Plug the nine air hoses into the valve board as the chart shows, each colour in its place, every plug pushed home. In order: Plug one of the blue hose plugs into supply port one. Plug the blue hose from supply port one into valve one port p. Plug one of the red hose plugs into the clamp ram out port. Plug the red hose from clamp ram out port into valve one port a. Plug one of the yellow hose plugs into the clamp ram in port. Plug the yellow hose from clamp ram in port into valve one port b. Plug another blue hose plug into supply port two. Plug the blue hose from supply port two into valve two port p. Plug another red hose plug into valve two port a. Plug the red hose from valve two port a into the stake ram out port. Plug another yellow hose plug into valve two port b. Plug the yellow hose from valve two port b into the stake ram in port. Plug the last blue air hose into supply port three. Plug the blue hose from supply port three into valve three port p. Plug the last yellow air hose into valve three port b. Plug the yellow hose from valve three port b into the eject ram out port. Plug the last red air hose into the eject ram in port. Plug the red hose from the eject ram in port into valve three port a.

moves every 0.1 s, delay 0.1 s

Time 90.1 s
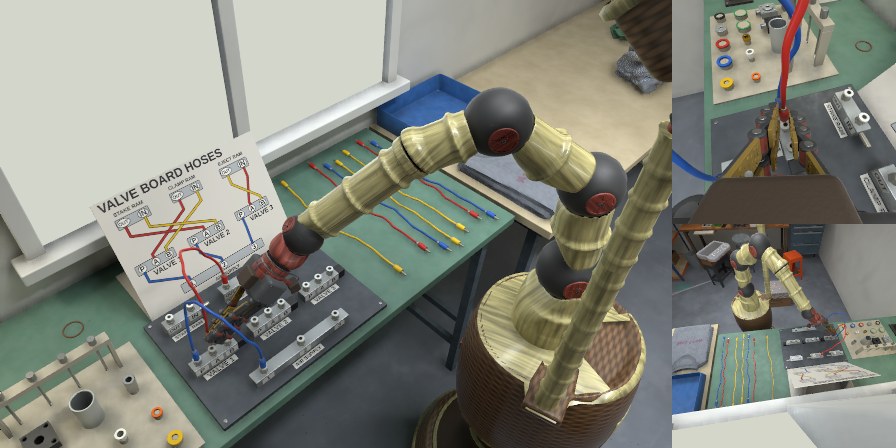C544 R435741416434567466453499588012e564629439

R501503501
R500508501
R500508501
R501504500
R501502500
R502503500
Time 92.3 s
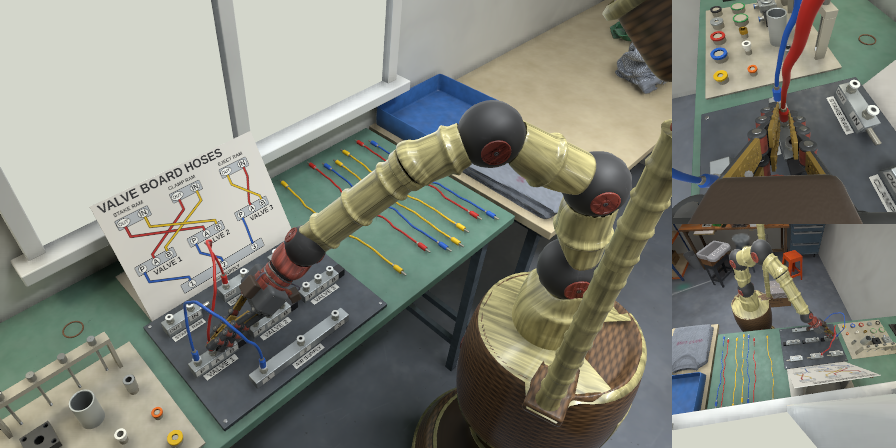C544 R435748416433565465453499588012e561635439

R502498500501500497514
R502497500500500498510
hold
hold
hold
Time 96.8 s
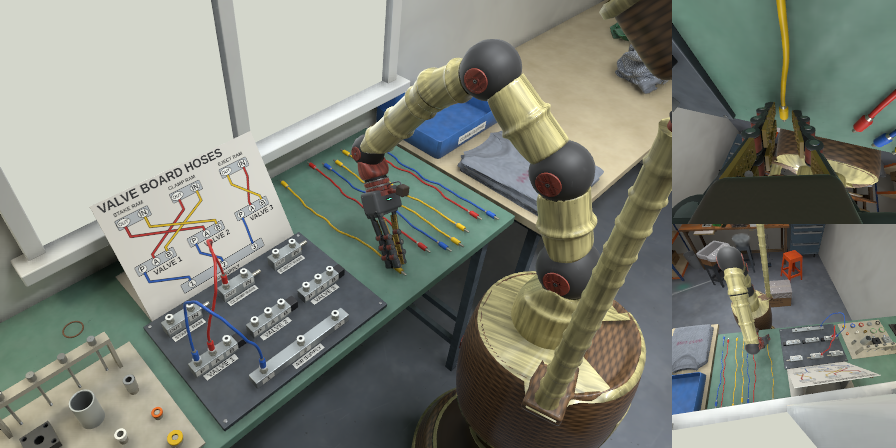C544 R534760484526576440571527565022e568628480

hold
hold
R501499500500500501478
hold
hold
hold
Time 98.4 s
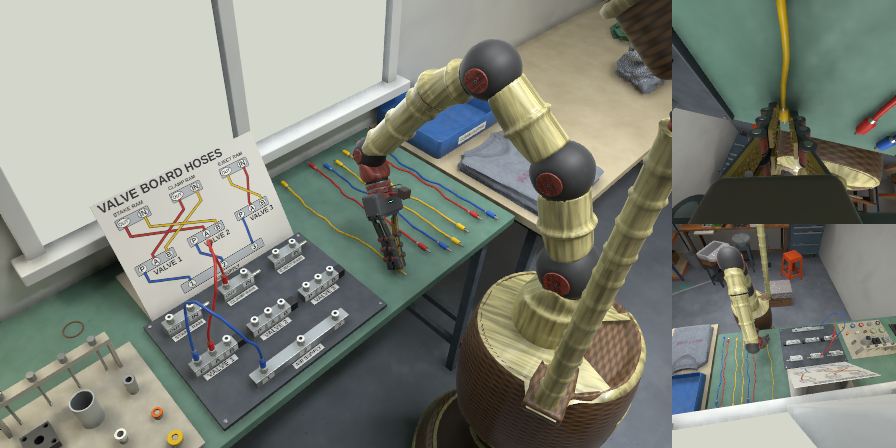C544 R534761483525576440571528565012e568628480

R500451491510501507500
R499447485512501509500
R495447479513501511500
R492449473514501511500
R487455467514501511500
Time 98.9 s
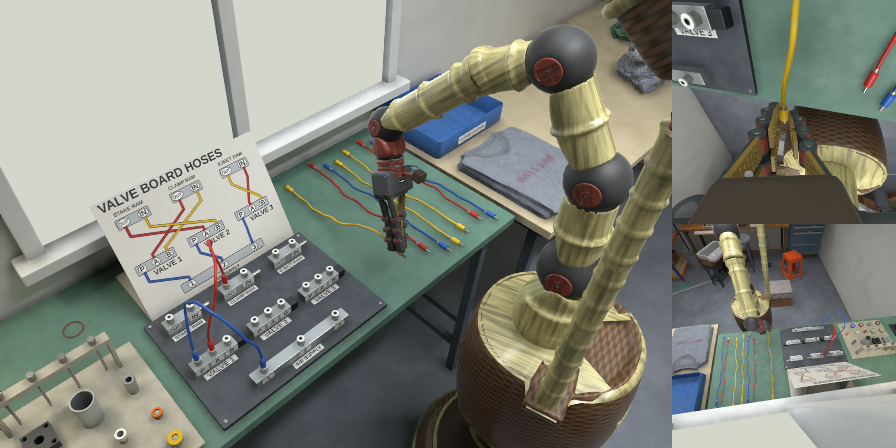C544 R533736476511589457568525569012e590612459

R482461462513501512500
R476469460513501512500
R470475460513501512500
R462481464513501512500
R454486470514502513500
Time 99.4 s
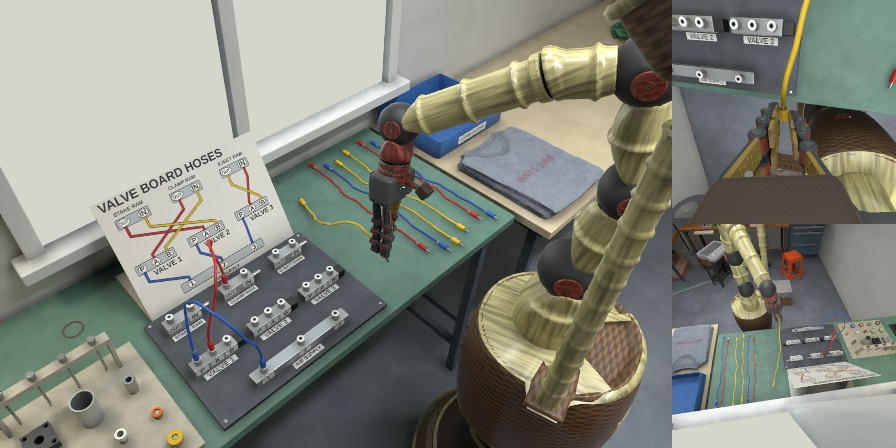C544 R521719456492598482564519574012e615606439

R448490479514502514500
R444493488514501514500
R442497497514501514500
R441500504515501514500
R442503509516501514500
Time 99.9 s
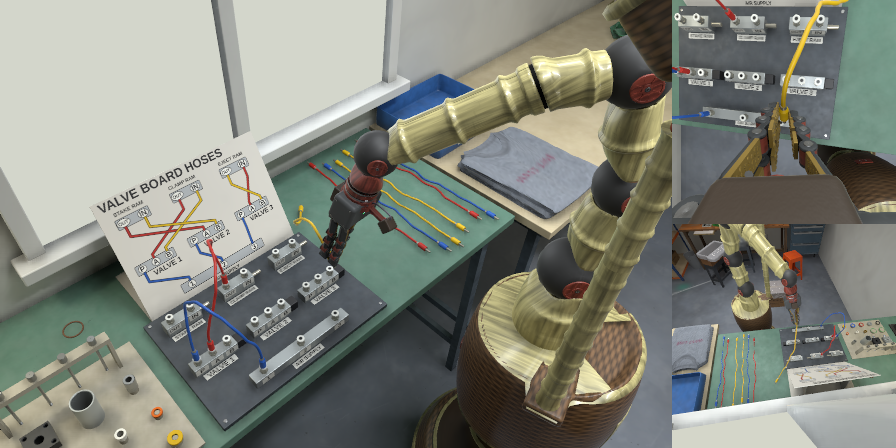C544 R492716449470595509563513577012e610606439

R443505513516501514500e459506497
R444509516516501514500e456509496
R446513519516501514500e453513495
R449519520516501514500
R452523520516501514500
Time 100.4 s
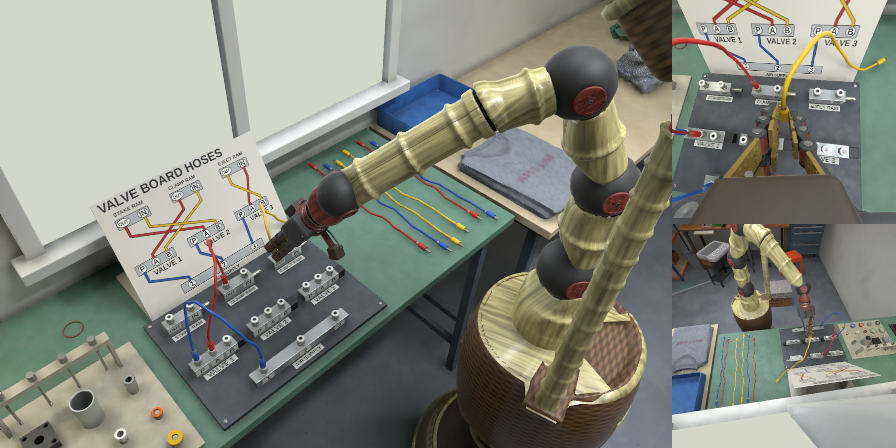C544 R463721456451580534562505578012e589610437

R460529519515501513500
R469533516513501512500
R481533512509500508500
R490528508505500504500
R497517505502500502500
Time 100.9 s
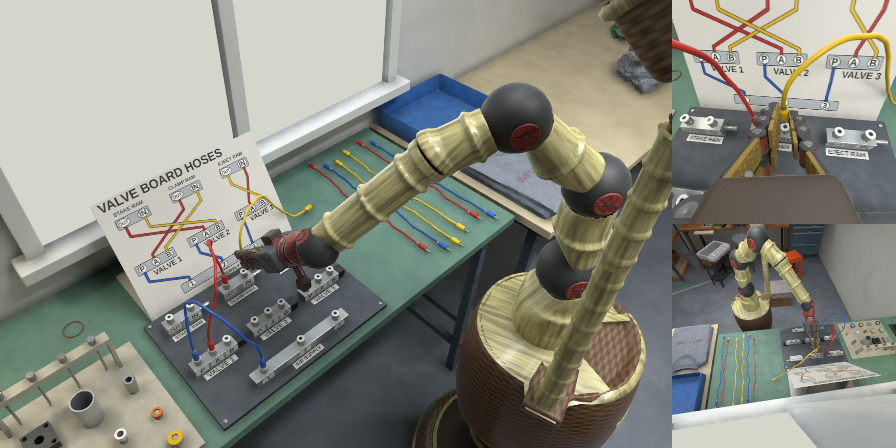C544 R446737464439562550563500577012e569624435

hold
R502501502
hold
hold
hold
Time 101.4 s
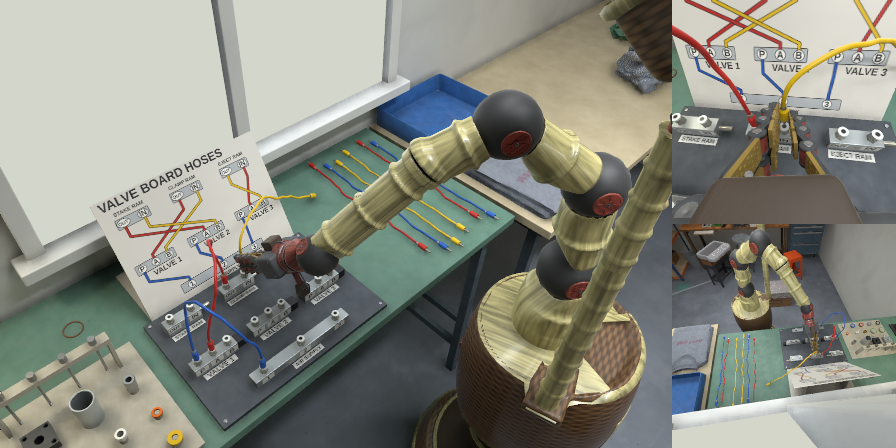C544 R445740465438561550563500577012e566627435

hold
R501498501
hold
hold
hold
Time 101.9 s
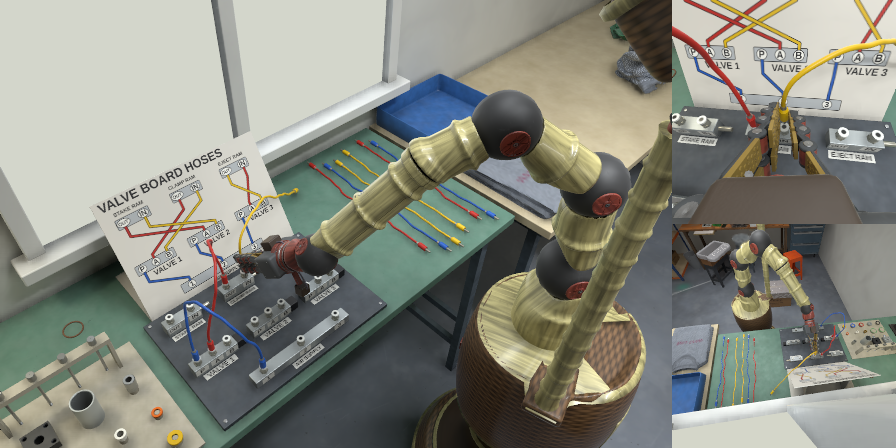C544 R445740465439561550563500577012e566628435

hold
hold
hold
hold
hold
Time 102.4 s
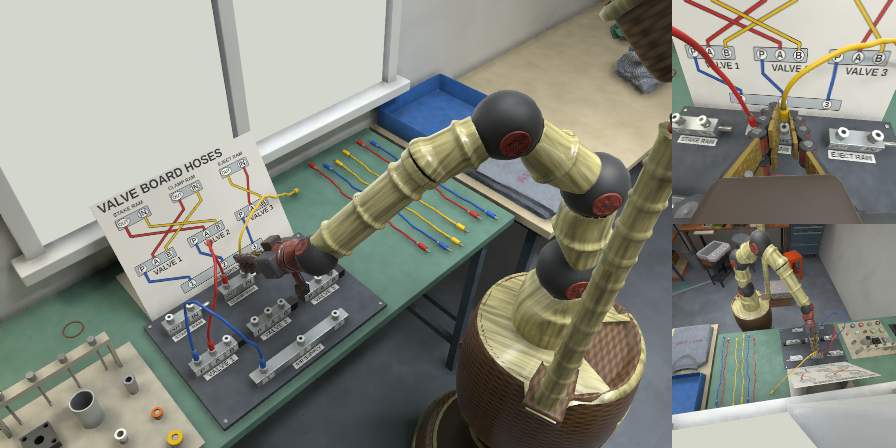C544 R445740465439561550563500577012e566628435

hold
hold
R502499500
R502503500502500501500
R501507499503500502500
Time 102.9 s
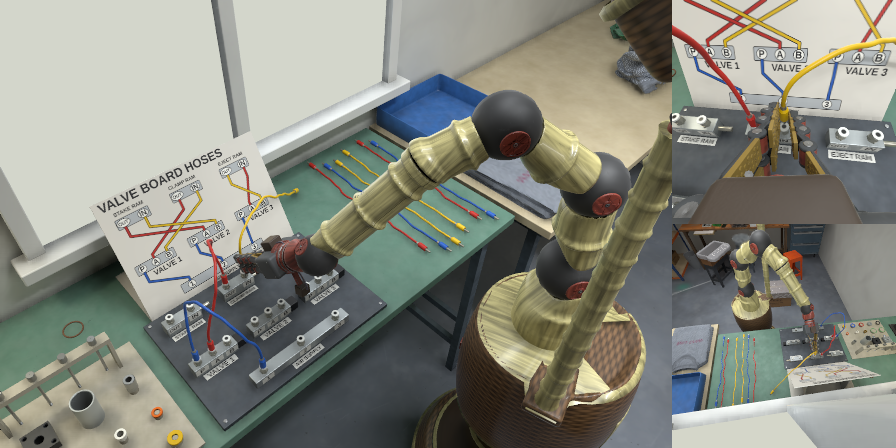C544 R445740465438561550563500577012e566628435

R501507499
R501504500
R502503501
R502504501
hold
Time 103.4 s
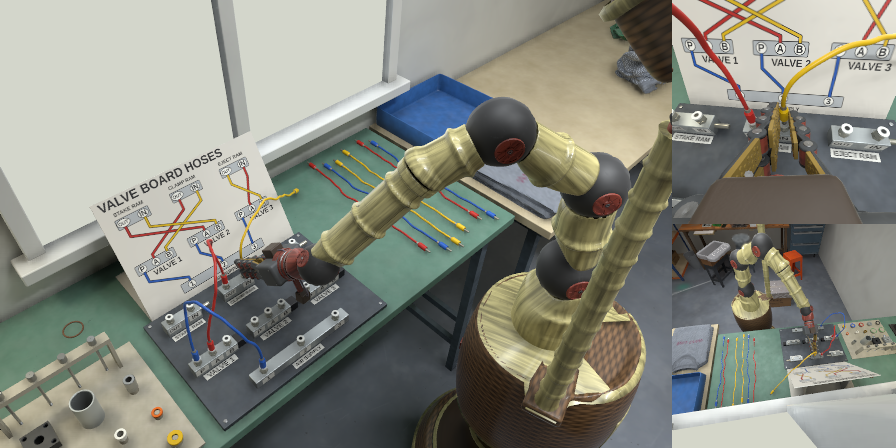C544 R445744464438558552563499577012e564630434

hold
hold
hold
hold
R501504501
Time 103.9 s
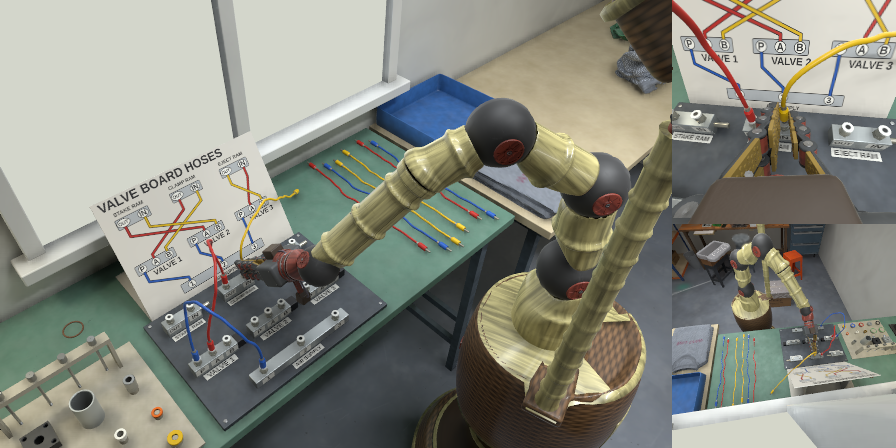C544 R445745464437558552563499577012e564631434

R502510501
R502514501
R503514500
R503513501
hold
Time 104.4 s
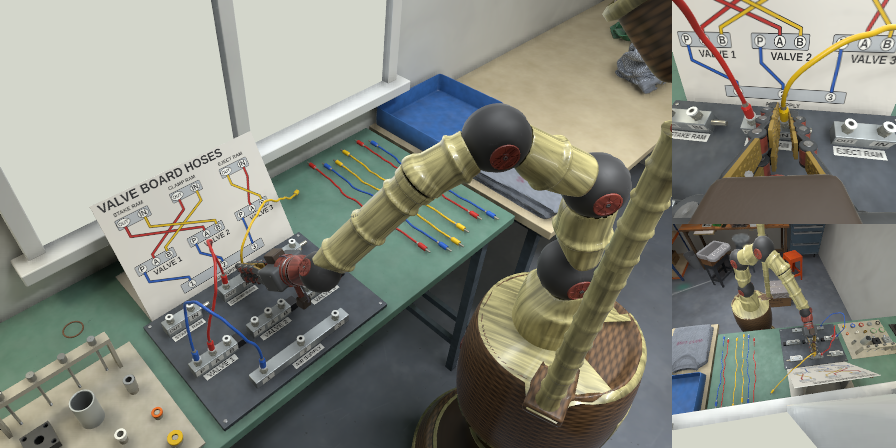C544 R445748464436556553563499577012e562633434

hold
R502503501
R501498501499500498514
R501497501499500498510
hold
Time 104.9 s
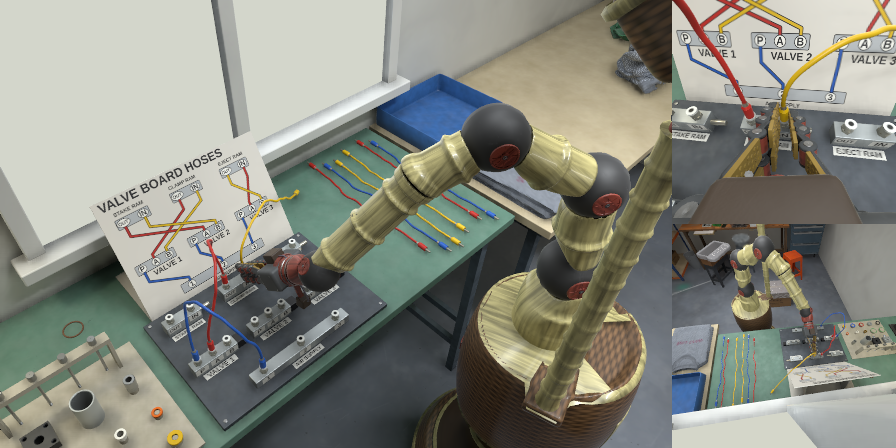C544 R445747464437558552563499577012e562633434

hold
hold
R502497500
R503496498
R511488493
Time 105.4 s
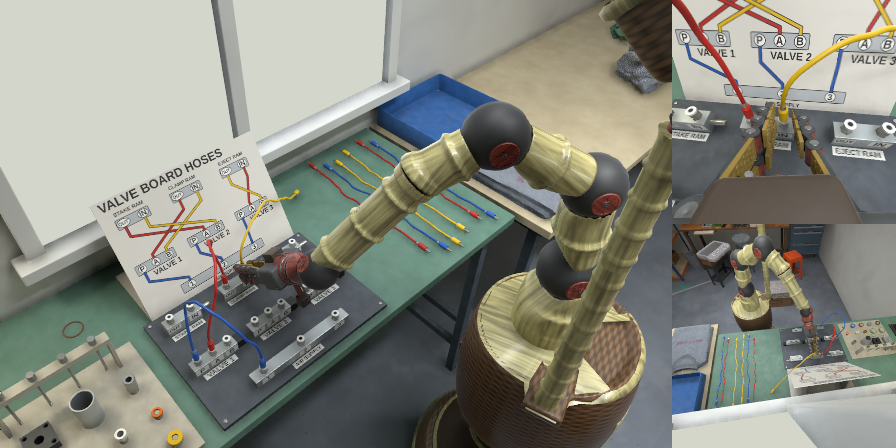C544 R445747465438558552563499577022e562632434

R519478488500499499500
R522468490503496495500
R520463497506493489500
R514461507507492485500
R509461513507491484500
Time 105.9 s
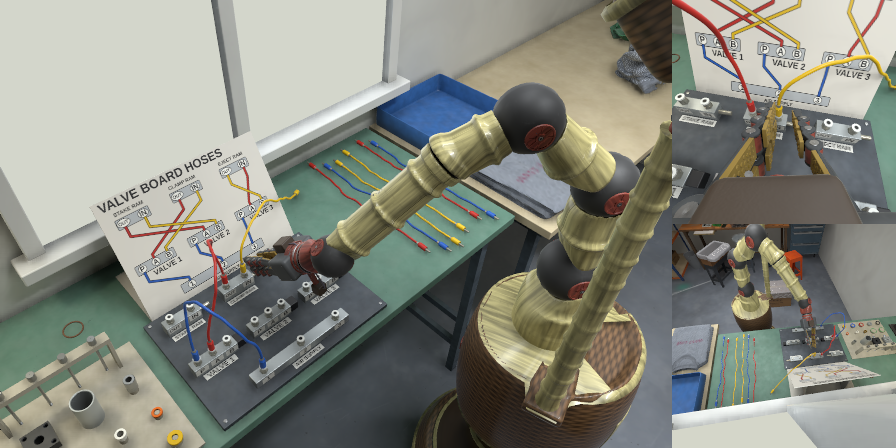C544 R454734461440562551557488581022e573624434

R506461517507490484500
R506462520507490485500
R506462523507490485500
R506464524506489485500
R506465526506489485500
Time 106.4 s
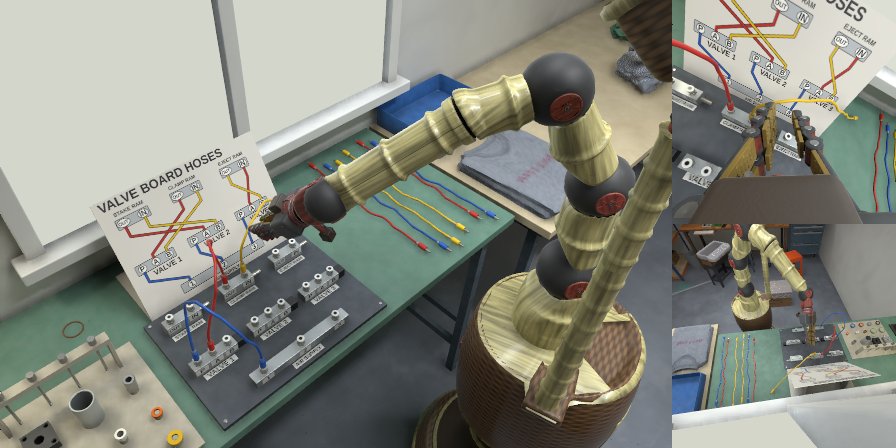C544 R457715470449571549535465587022e582613437

R506468529506489485500
R506470532506489485500
R506475534505488485500
R506479537505488485500
R507483539505488486500
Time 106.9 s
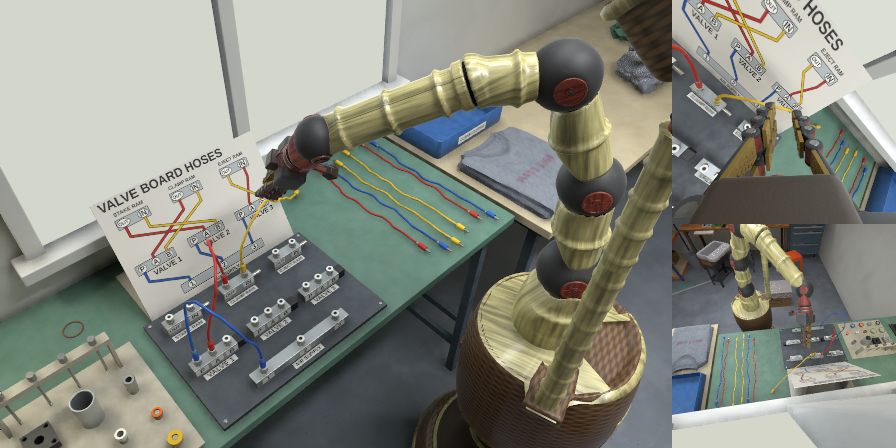C544 R459701486459579545505452588022e586610442

R507489540505487486500
R507495540504487486500
R507501540504487486500
R507505540504487486500
R507510539503486487500
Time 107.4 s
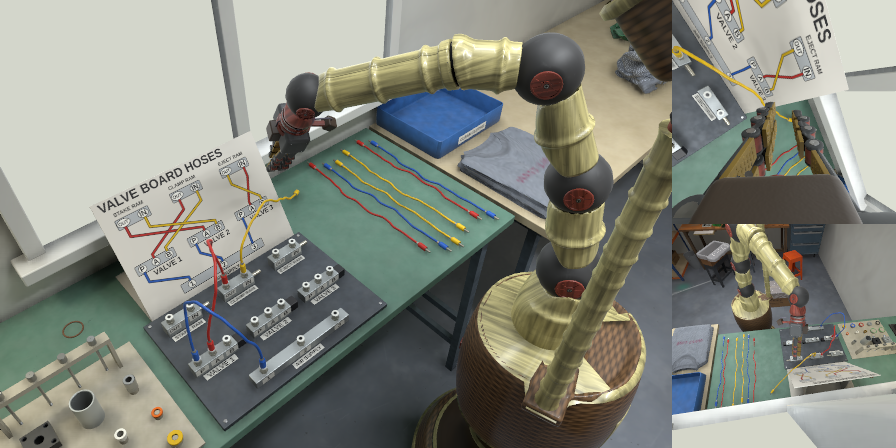C544 R462698507469585542472449581022e581611448

R507515537503486487500
R506519534503486487500
R505522531502486487500
R505525529502486487500
R505527528501486487500
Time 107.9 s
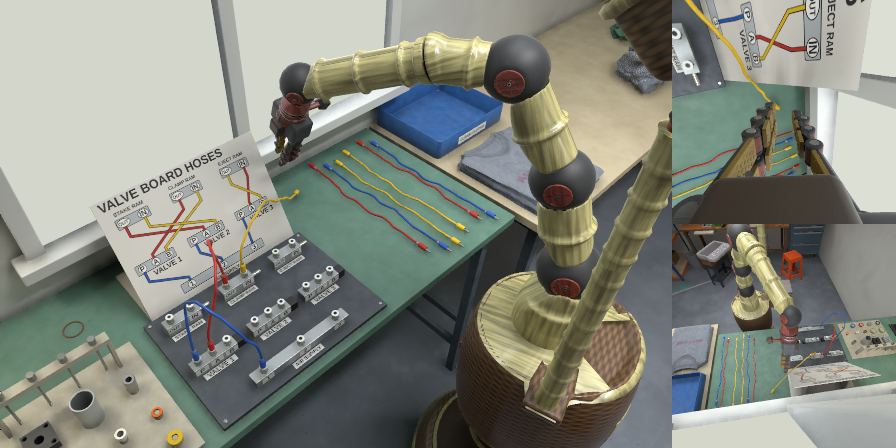C544 R464708525480590539441457569022e572615457

R505530526501486487500
R504530525501486487500
R503532522500486488500
R503532521499486488500
R503533520499485488500
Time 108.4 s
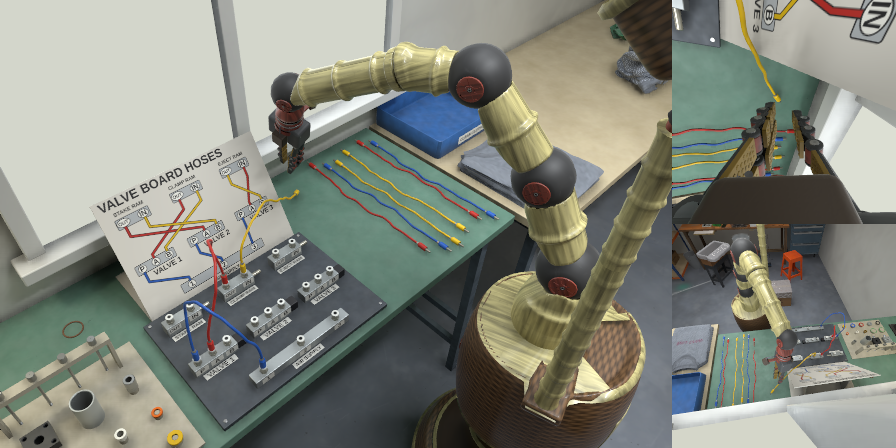C544 R465725538492593535417474550022e560624467

R503533519499485488500
R503535517499485488500
R502535515498485489500
R502534513498487491500
R502531511499491493500
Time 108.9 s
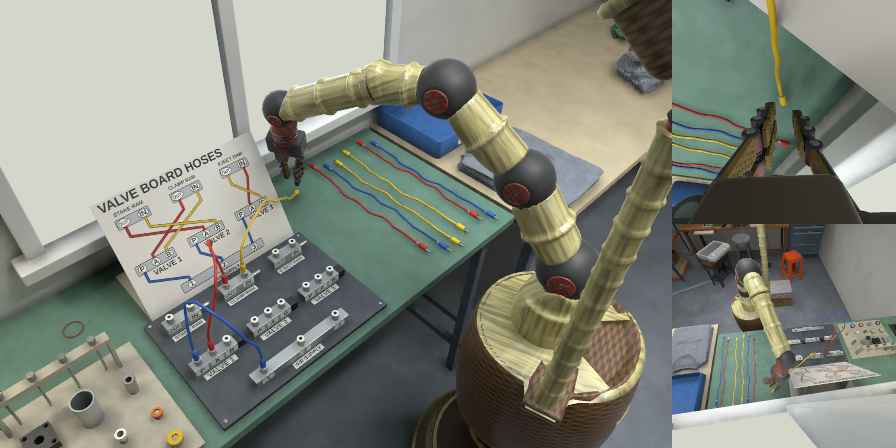C544 R466744547504595531403495526022e549635476

R502518506500495496500
R502505502500498499500
hold
hold
R501499500
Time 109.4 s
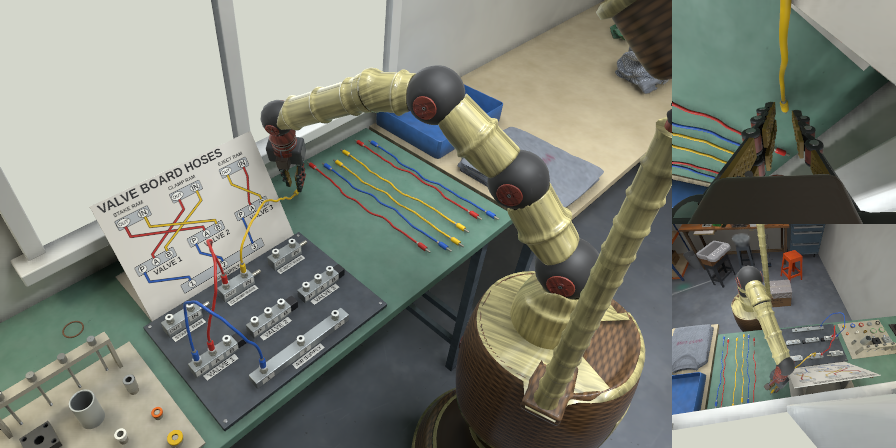C544 R466750549506595531402500519022e545641479

hold
R502502502497498501500
R504508506491493501500
R504513509490492502500
R503516508
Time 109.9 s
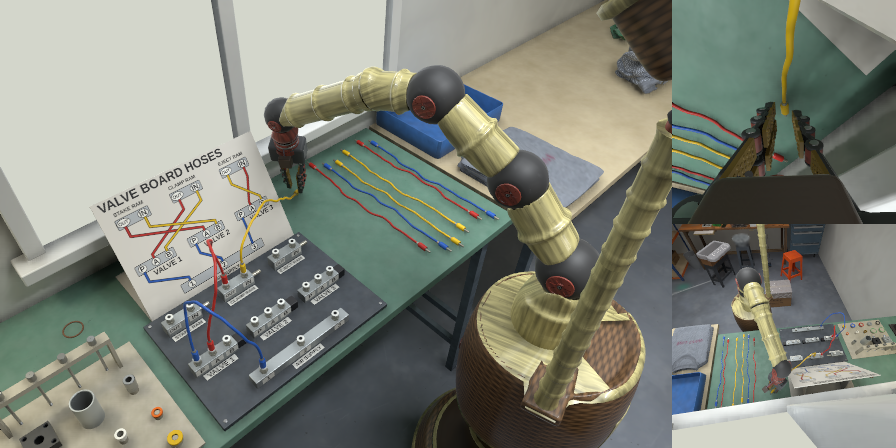C544 R467753550504597524401501513022e546642481

R502514503498498501500
R501509501
R501503501500500500500
hold
hold
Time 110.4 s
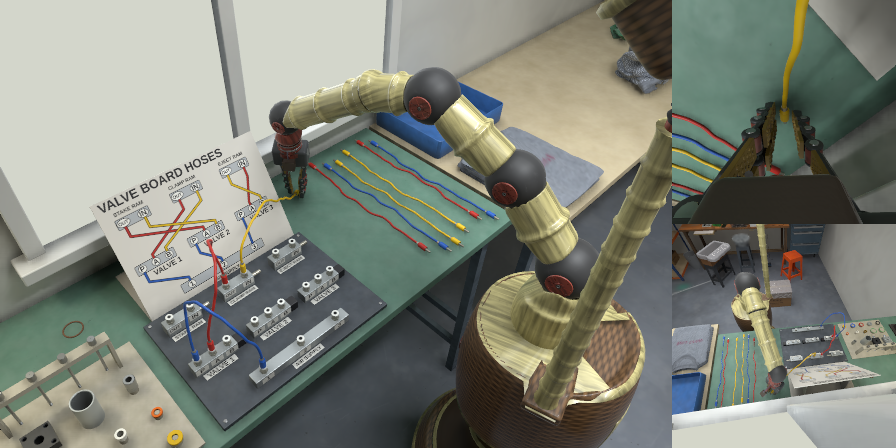C544 R467759552503598521401500511022e545645485

R502499500500500500478
hold
hold
R501498500
hold
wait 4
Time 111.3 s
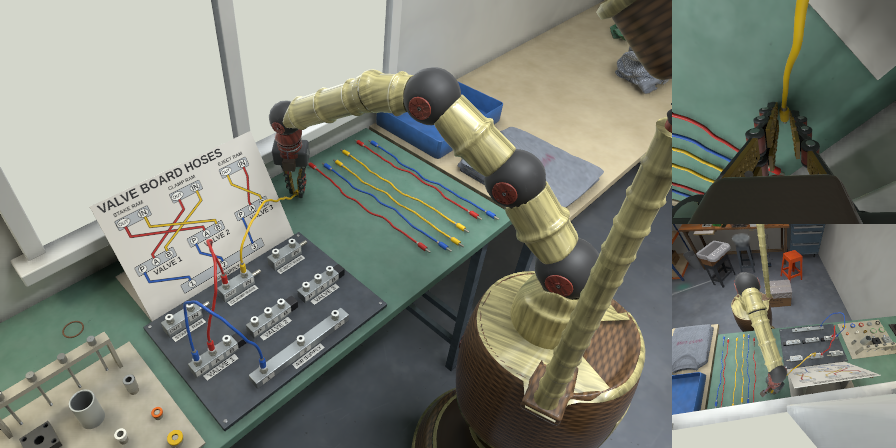C544 R467759552503598521401500511013e545645485

hold
hold
hold
hold
hold
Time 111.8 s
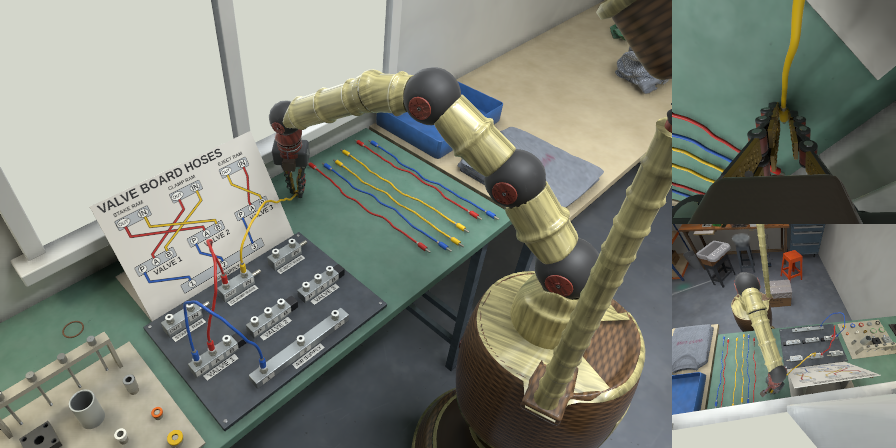C544 R467759552503598521401500511012e545645485

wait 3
R502497499
hold
hold
R501499500
R501496500
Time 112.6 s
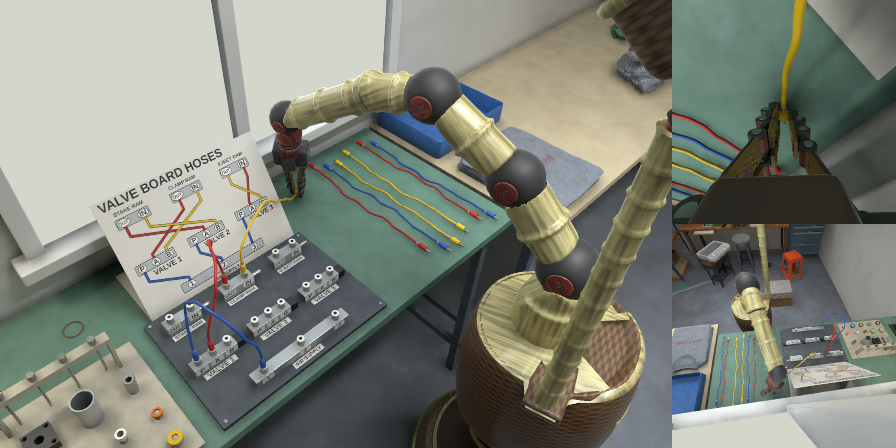C544 R467759552503598521401500511012e545644485

R501483498499501502500
R502466495498503504500
R503453488496506507500
R504449480494508509500
R503452470492509510500
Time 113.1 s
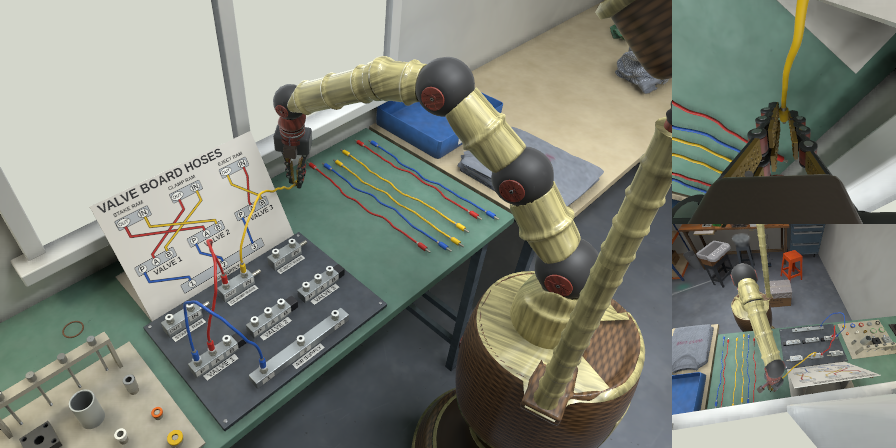C544 R468745549497598517402494517012e550638482

R503457462491509510500
R502464455491509510500
R502469451491509509500
R502475447490509509500
R501479445490508509500
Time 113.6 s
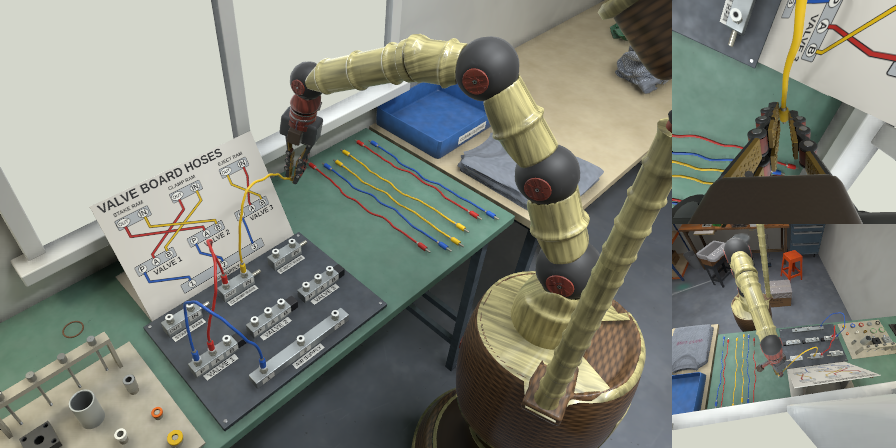C544 R469726527481598506408480535012e565623471

R500483444490508509500
R500485444489509509500
R499488443489509509500
R498490443489508508500
R496493442488508508500
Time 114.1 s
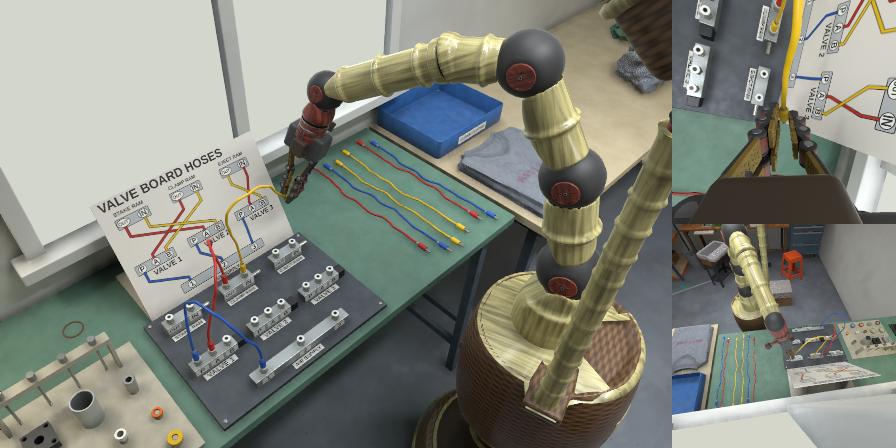C544 R468718498465593494419473552012e578614459

R494494442488508508500
R493495442488507508500
R492497443488507508500
R489499443487507507500e502497490
R486500444487507507500e498498491
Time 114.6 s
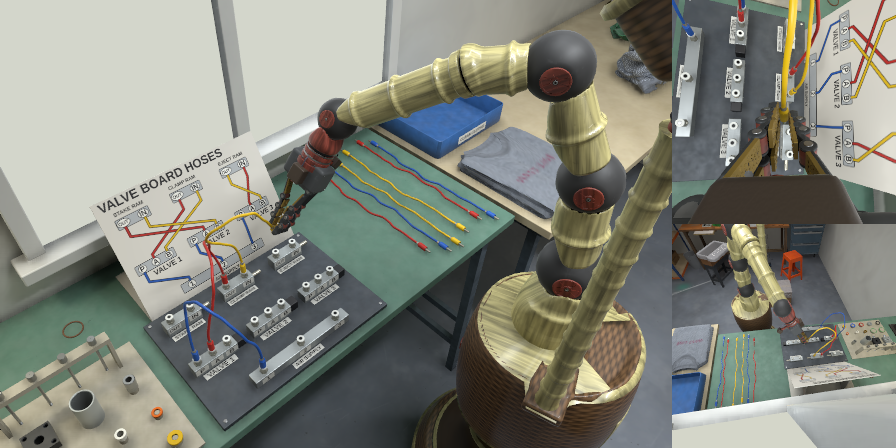C544 R464716469451585482431475568012e586610450

R482502445487507507500e494501492
R481504446487507507500e490504493
R478506447486507507500e484507493
R476510449486506507500e478509494
R475517453486506507500e471514494
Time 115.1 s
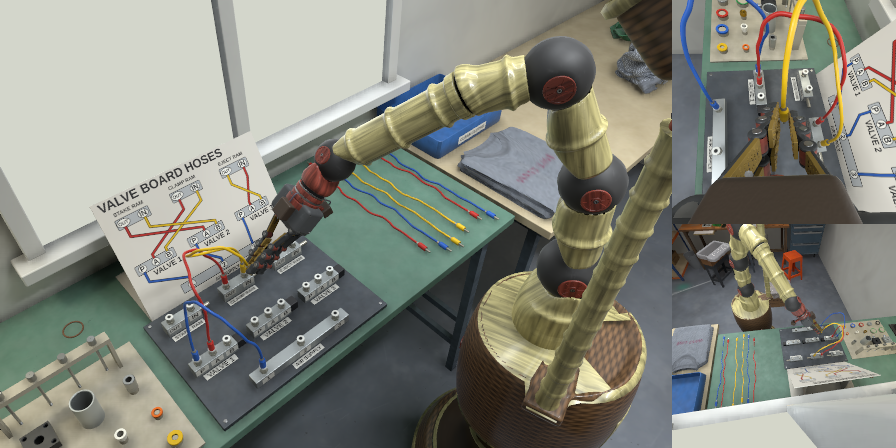C544 R453719441439574472444485581012e584611445

R475523458486506507500
R480531467487505506500
R487536477489504505500
R494535488493503504500
R499529496496501502500
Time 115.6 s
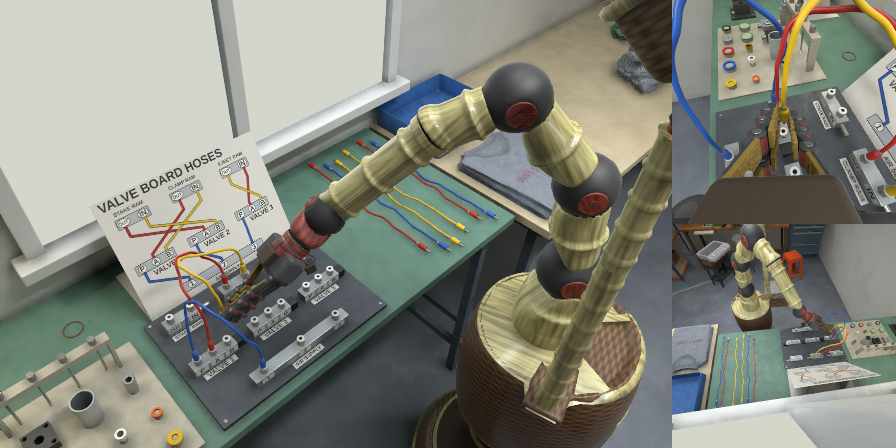C544 R443732424430562464452497587012e570620442

R501517499
hold
hold
hold
hold
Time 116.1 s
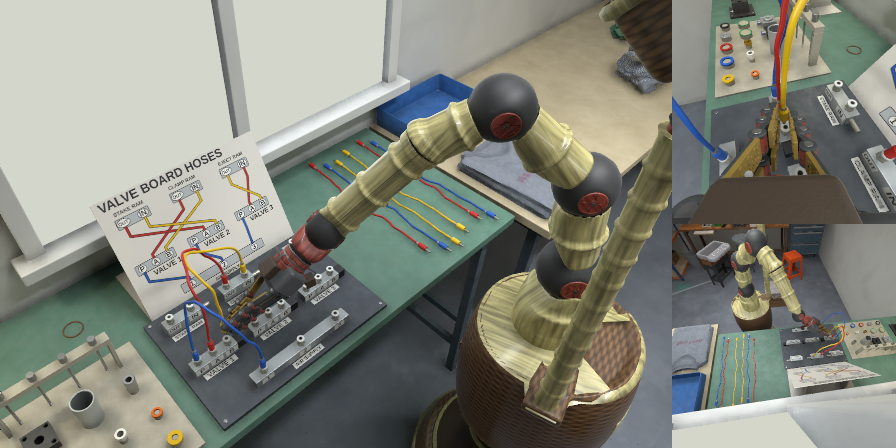C544 R442741422429559462452499588012e565624442

R501505501
R500510501501500500500
R500509501
R501504501
R502502501500501500500
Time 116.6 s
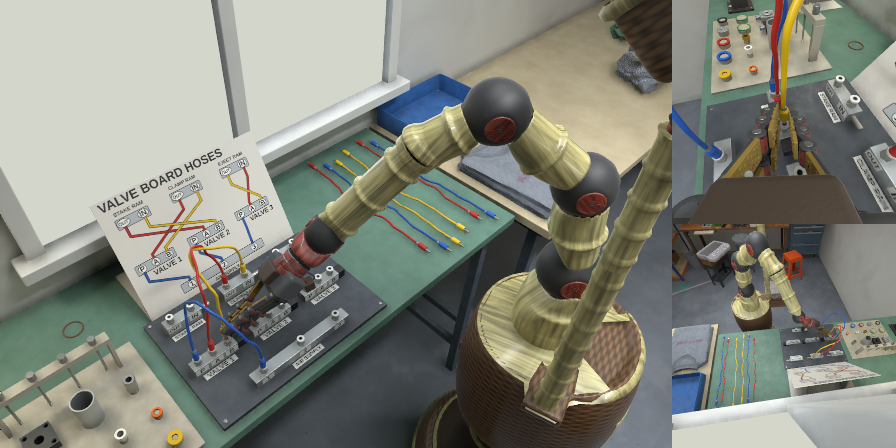C544 R442744423429560463452499588012e563626442

R502503500
R501502500
hold
hold
hold
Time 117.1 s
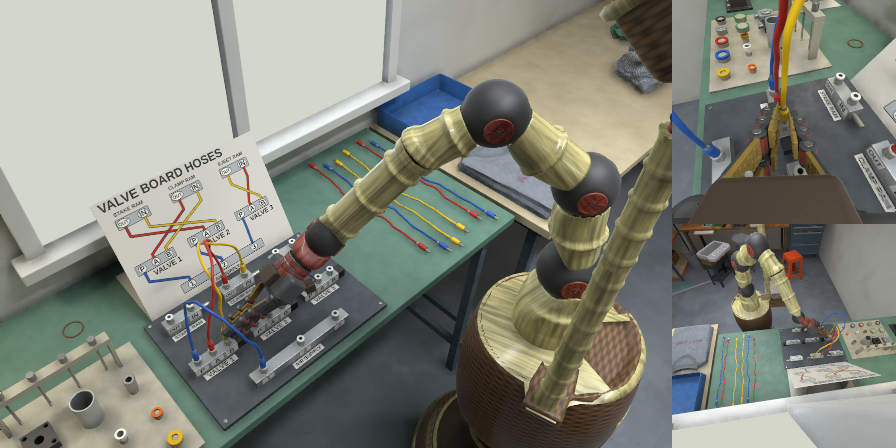C544 R442746423429560463453499588012e563627442

R502505500
R502510500
R503514500
R503514500
R503514500
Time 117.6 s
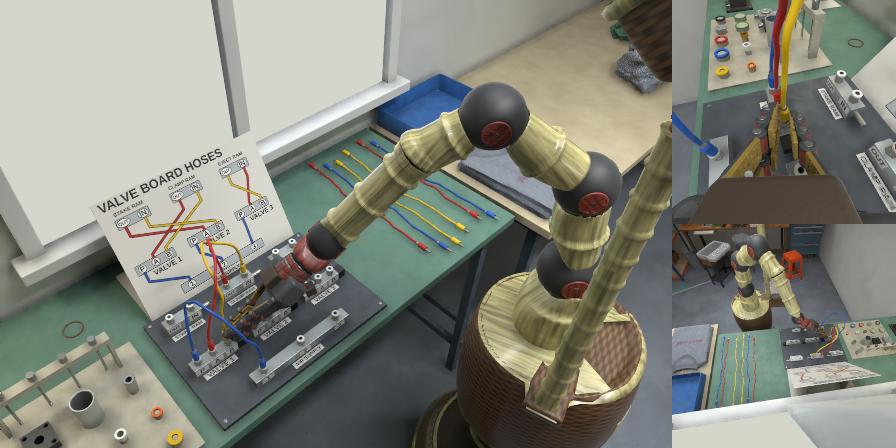C544 R442748423428559463453498588012e562629443

hold
hold
R503504500
R502500500501500497514
R502499500501500498510
hold
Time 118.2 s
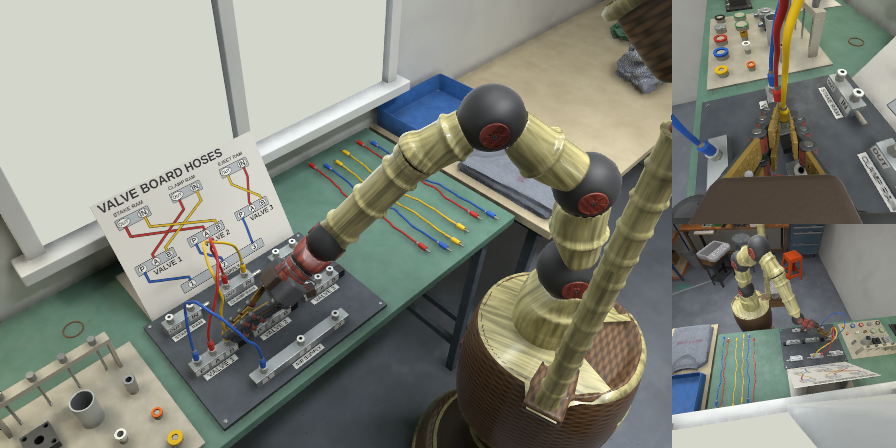C544 R442748423428559463453498588012e561629443

hold
hold
hold
R503495502
R513488507
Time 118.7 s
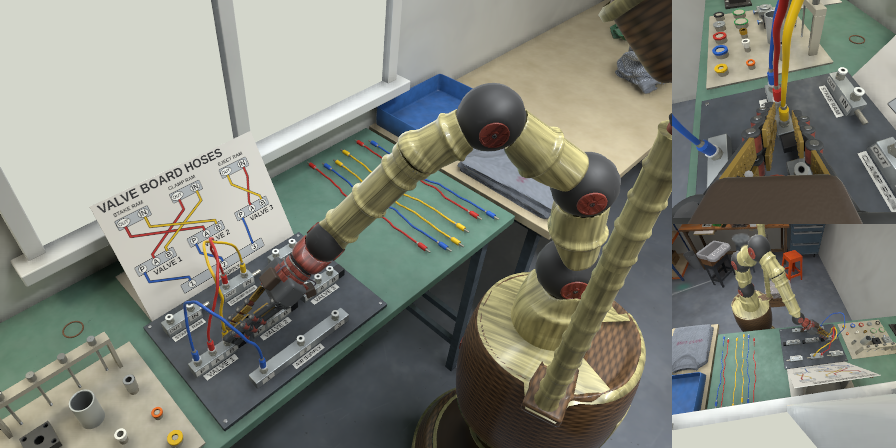C544 R442749423429560463453498588022e562629442

R524478513499500499500
R534469520496501494500
R538465524493503488500
R539466528491504485500
R539469529491505484500
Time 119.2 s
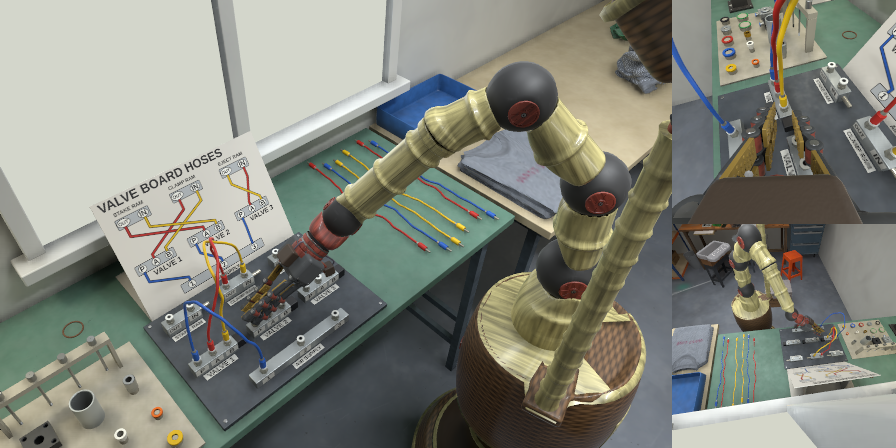C544 R455738430433563462455507589022e574619445

R541471531491505483500
R542473532491506483500
R544476534492506482500
R545479535492506482500
R545483536492506482500
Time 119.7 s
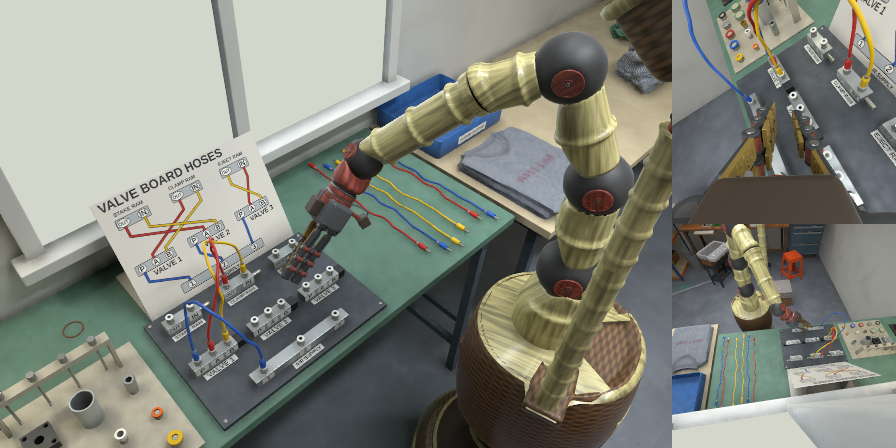C544 R473725444446572457468530590022e591609448

R546486536493506482500
R546489536493506482500
R547492536494507482500
R547496537494507482500
R548499537495507481500
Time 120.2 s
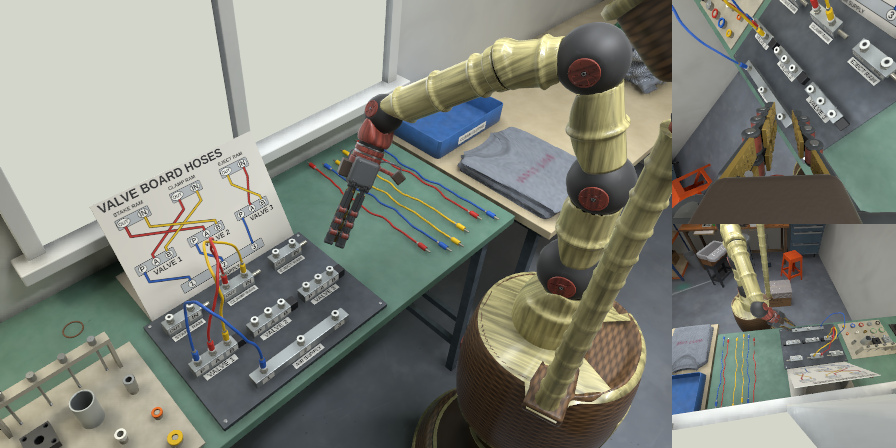C544 R499717464466580451493549587022e599607450

R547502537495507481500
R547504537495507481500
R547508537496507481500
R546511537497507481500
R545515536497507481500
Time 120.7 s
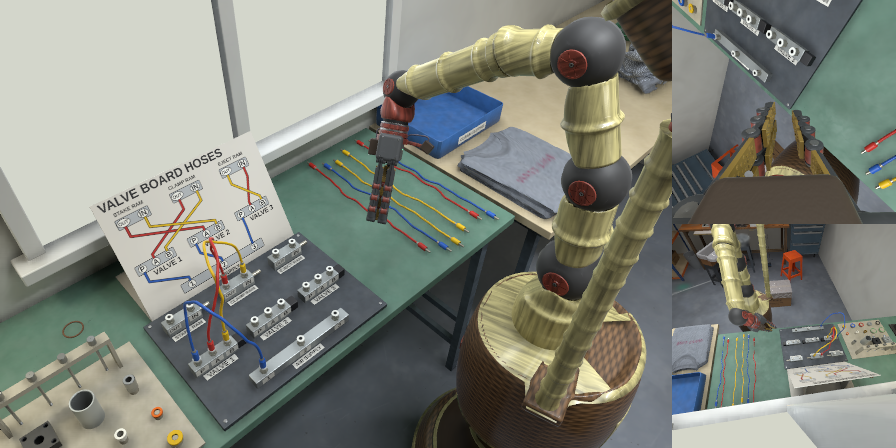C544 R523719483485583447521555581022e598608457

R545519535497507481500
R544523534498507480500
R542527531499507480500
R540532529499507481500
R539536525499506481500
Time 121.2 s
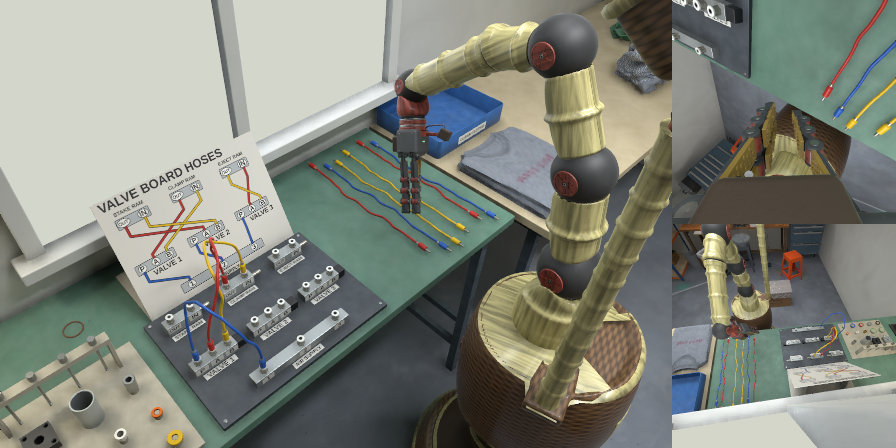C544 R545729501505582443548548573022e593613471

R536540520500506481500
R532543513501506482500
R524541503501505485500
R516535495501503489500
R508520494
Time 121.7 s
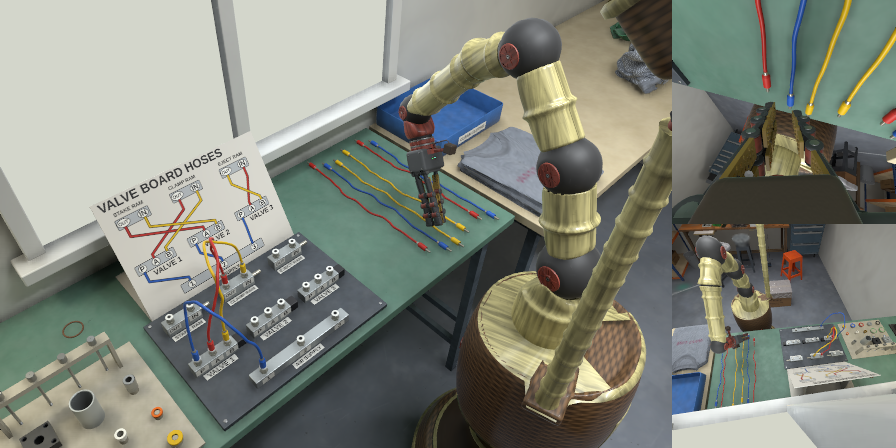C544 R562750510522577440568532566022e585623488

R503507497502500498500
hold
hold
R500499499500500500500
hold
